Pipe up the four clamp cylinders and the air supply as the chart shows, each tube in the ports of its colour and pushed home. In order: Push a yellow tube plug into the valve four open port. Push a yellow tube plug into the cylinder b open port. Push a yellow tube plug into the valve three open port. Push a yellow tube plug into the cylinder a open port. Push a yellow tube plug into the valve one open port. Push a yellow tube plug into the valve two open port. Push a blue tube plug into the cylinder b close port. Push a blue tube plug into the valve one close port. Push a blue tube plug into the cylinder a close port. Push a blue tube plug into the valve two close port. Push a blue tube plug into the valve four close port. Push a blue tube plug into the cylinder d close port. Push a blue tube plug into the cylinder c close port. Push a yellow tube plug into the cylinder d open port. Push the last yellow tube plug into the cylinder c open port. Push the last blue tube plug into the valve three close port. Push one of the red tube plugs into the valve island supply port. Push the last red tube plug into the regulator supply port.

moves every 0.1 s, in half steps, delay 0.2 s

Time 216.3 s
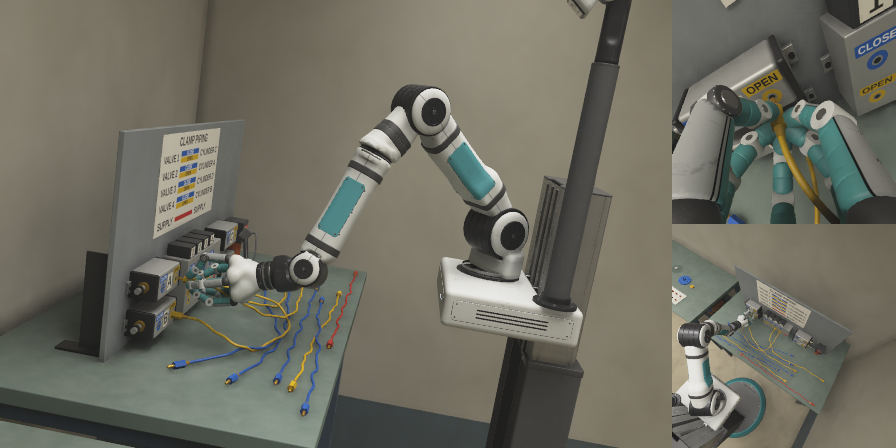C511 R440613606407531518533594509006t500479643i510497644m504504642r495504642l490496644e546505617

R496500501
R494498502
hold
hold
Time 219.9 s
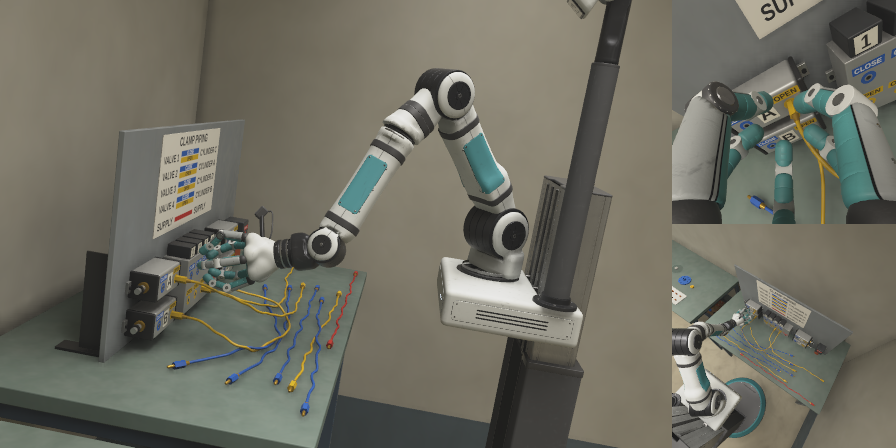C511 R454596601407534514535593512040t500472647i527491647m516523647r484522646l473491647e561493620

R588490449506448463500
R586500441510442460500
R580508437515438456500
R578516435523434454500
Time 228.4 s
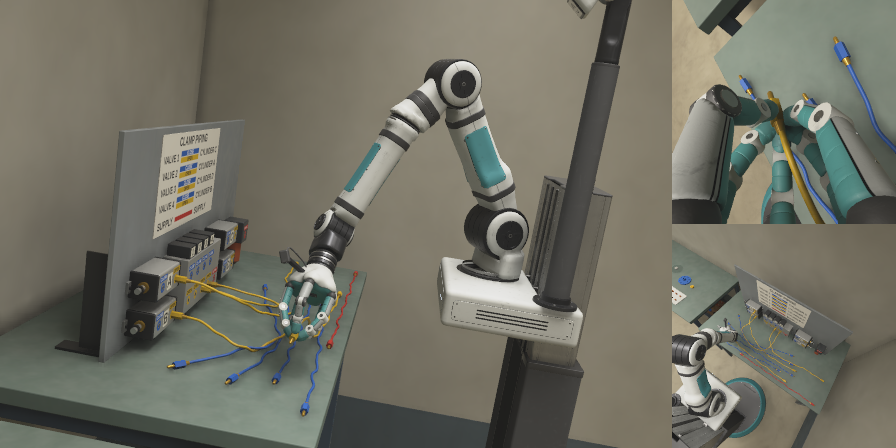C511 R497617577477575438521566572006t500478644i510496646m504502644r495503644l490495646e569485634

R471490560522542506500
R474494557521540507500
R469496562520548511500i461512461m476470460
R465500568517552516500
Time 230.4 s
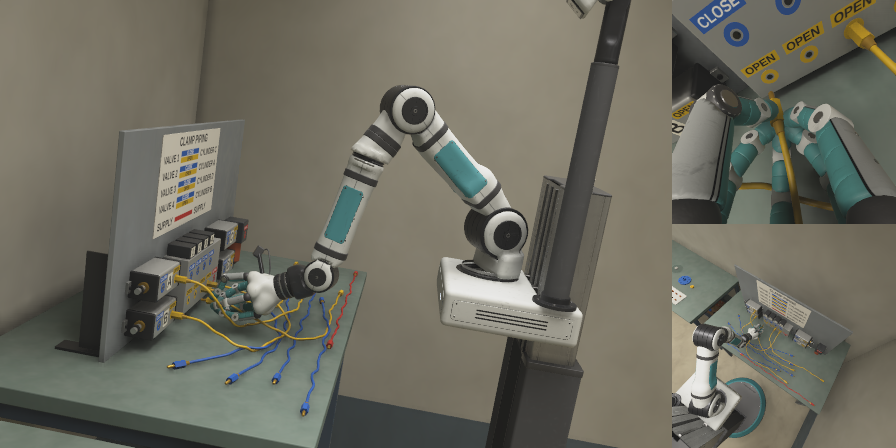C511 R450633632412545517546588506006t500478644i509497645m504502644r495503644l490495646e538509629

hold
hold
R489498505499496502500
R477498506500494506500
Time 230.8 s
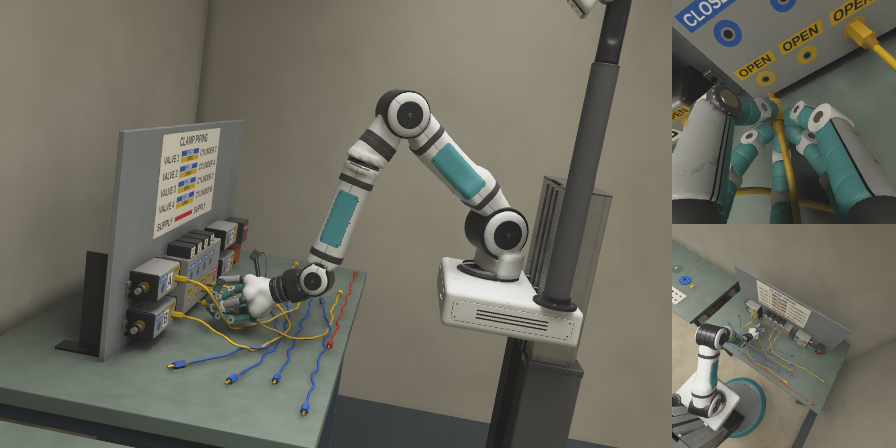C511 R450633632412545517546588506006t500478644i509497645m504502644r495503644l490495646e538509629

R477498506
R485498504
R492498502
R496500501
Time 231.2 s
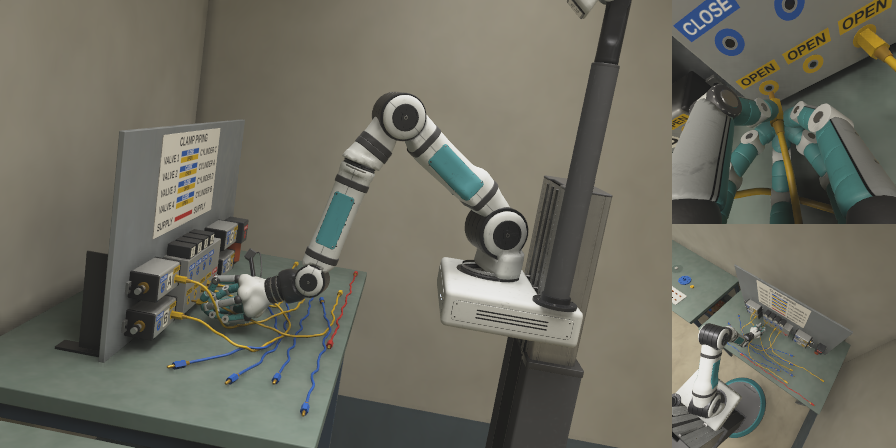C511 R445633633411542515544590507006t500478644i510497645m503502644r495503644l490495646e536511631

R494498502
R493498504
hold
hold
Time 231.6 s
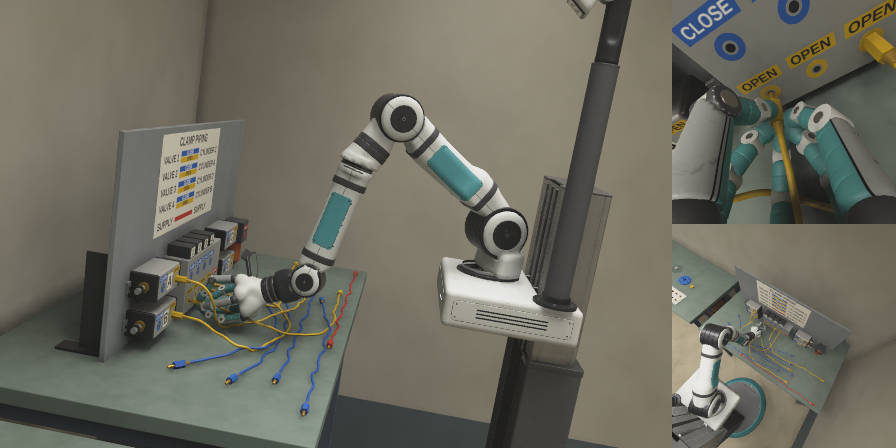C511 R444633633411542514544590508006t500478643i509497645m503502644r495503644l490495646e536511631

hold
R495496504
R491496505
R487496506
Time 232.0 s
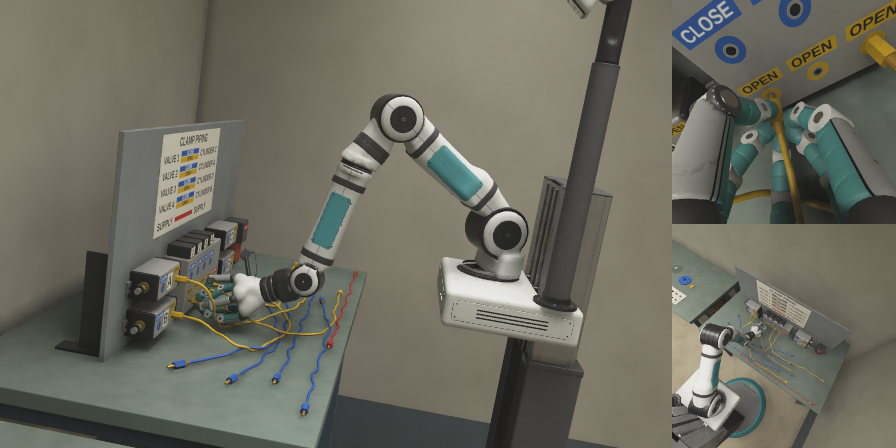C511 R443633633411542514544590508006t500478643i509497645m503502644r495503644l490495646e535511631

R485496504
R483496505
R481496505l540515459
R477496506i462512461
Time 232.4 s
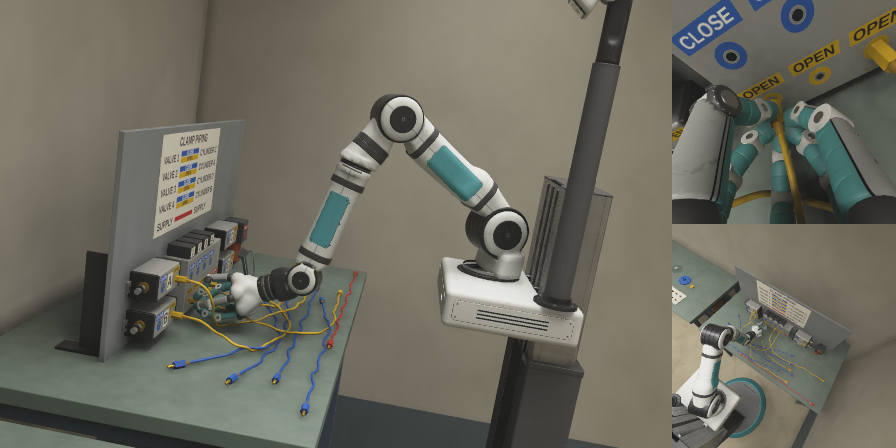C511 R442633633411543514544590508006t500479643i509498645m503503644r495504644l490496646e535512632

R479498506
Rt500524484
hold
R483496505
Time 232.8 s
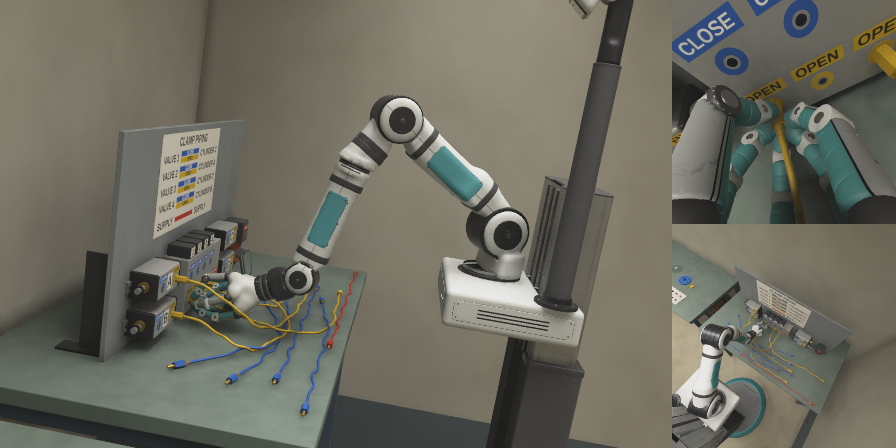C511 R440633634411542514544590508006t500479643i509498645m503503644r494504645l490496646e535512632

hold
Rt500519488i467510470m480473470r522473470l535512469
R485498506t500508497i485504491m491488491r510488491l515505491
R489498505t500499500i499500500m500499500r500499500l501500500
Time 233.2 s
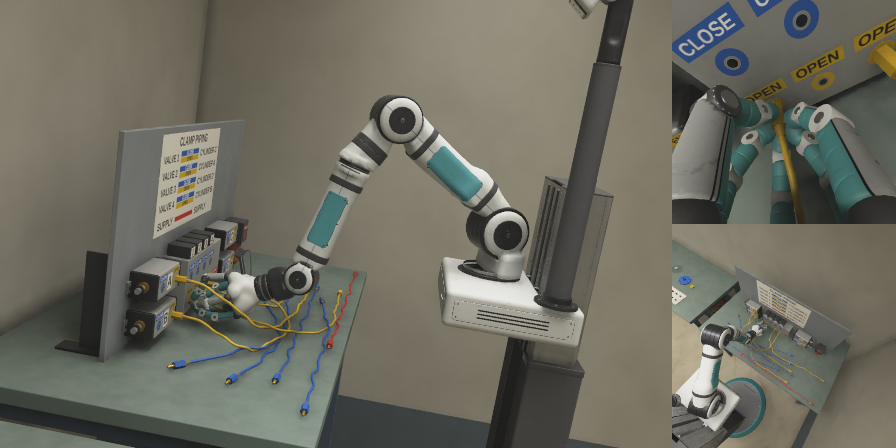C511 R440633634411542514544590508006t500480642i510498645m502504645r494504645l490496646e535512632

R493498504i500500499m500500499r500500499l500500499
R497498503t500498501i499500499m500500499
Rt500498500i499500498m500499498r501499498l501501498
R503498503t500497501i500500499m501501499r500500499l500500499
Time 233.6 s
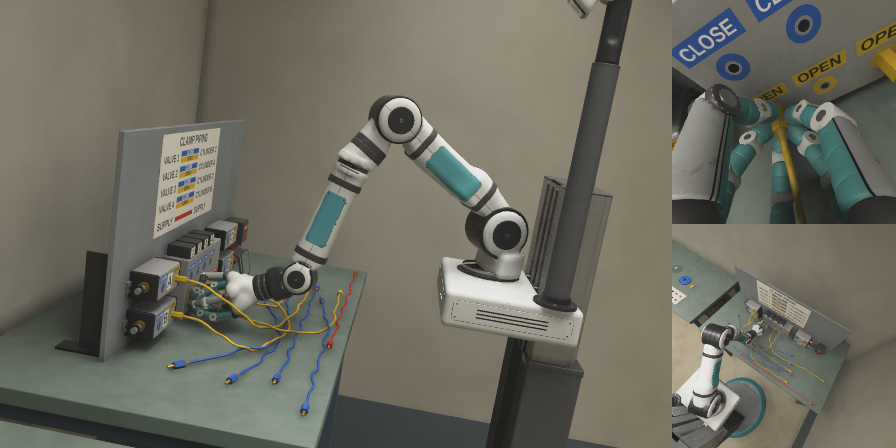C511 R439633634410542514543590508011t500478642i513496647m504506646r491507646l486495647e534512632

Rt500490502i506498499m504506499r497505499l495499499
Rt500485504i510497500m507510501r495510500l491498499
Rt500482504i512496500m509512501r494513500l489497499
R500496500t500481505m509512502r494512501l491497500
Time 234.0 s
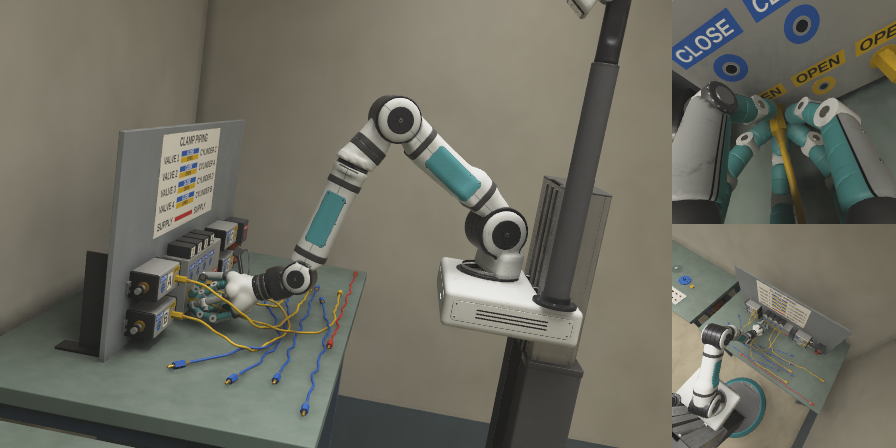C511 R440633634411543515544590507024t500472643i519494646m509512645r488513645l481493646e535512632

R502492499t500481505
R506490498t500481505
R514488498t500482504
R522486498t500485504m501501500
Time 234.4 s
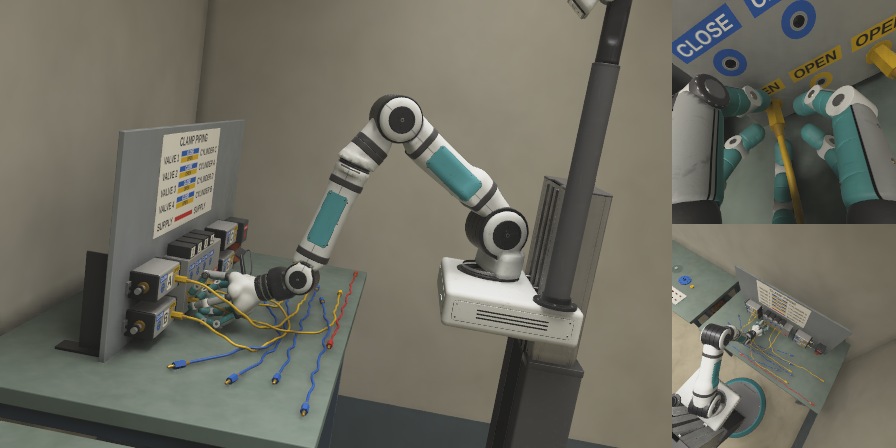C511 R441632634411542515544590507045t500464645i526492646m516522647r484522646l474491646e535511632

R530478496
R535468492t500502501
R537452492t500511498
R537440492t500514498
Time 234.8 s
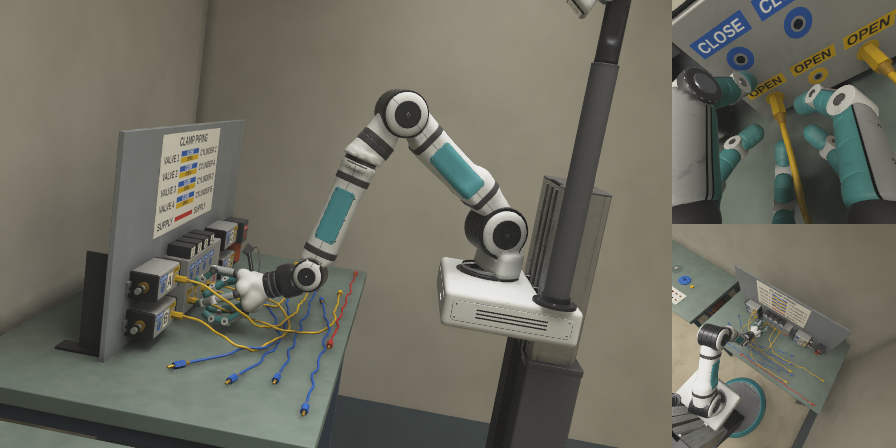C511 R447628632411542514544590507055t500450649i526492646m516523647r483522646l473491646e540507631

R541430497500498500500t500511498
R547426506506496500500t500507499
R553430527531484492500
R554438545559470482500t500503500
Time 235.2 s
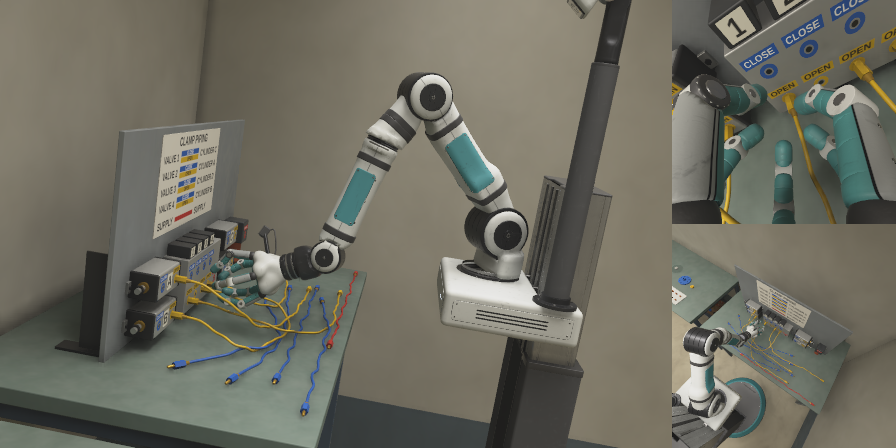C511 R457612632410542514544589513045t500465647i526492646m517523647r483522646l473491646e553495633

R551450557570462477500t500503500
R545462558572462476500t500503500
R539470560572462476500t500503500
R537476558572460474500t500503500
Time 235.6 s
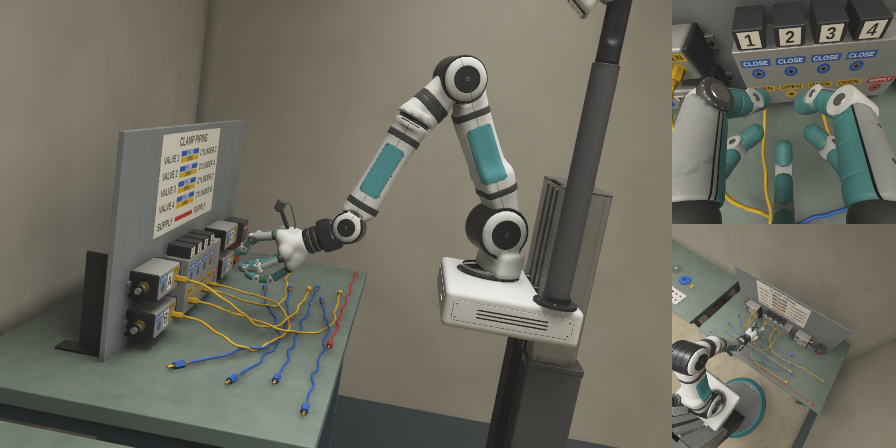C511 R466603642414549513546565560043t500468646i526492646m517523647r483522646l473491646e570484640

R535482559569458473500t500503500
R533484559567456473500
R530488558567454473500
R528490557567454471500
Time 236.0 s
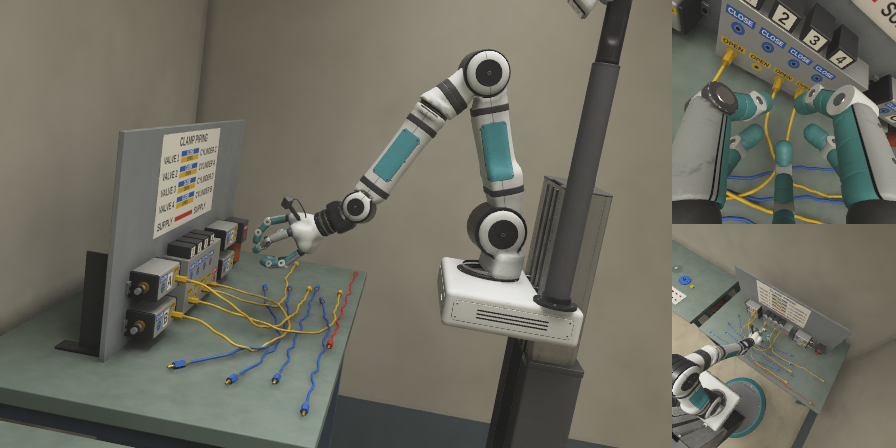C511 R474600655420558515529516594041t500472646i526492646m517523647r483522646l473491646e583480645

R525492555565452472500
R525492555562448471500
R525494555560448469500
R523496554558448470500
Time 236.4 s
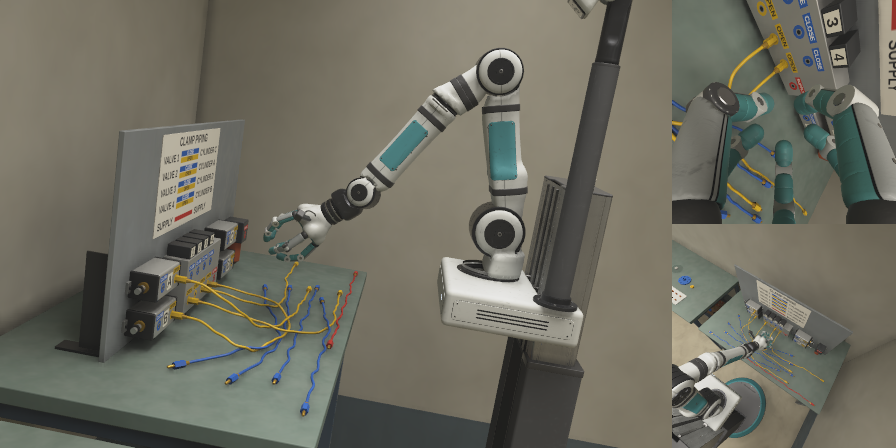C511 R480598668428567517485461591040t500472646i526492646m517523647r483522646l473491646e590479646

R522498552556446470500
R522500552554444469500
R524502556551442467500
R524504558551440465500
